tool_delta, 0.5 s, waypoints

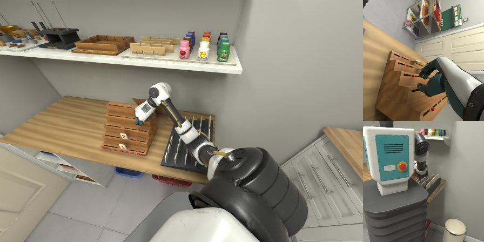R -214 493 475, -36 87 33, -63 4 -77, 18, tips 15 30 124, 23 63 126, 6 63 125, -10 41 66, -22 39 60. Base. Head -45 46. Camera 686, 0 72 70, 100 0 0

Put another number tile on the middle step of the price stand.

R571365502538493563501t500500500i500500500l501500500 B500500500 E501500
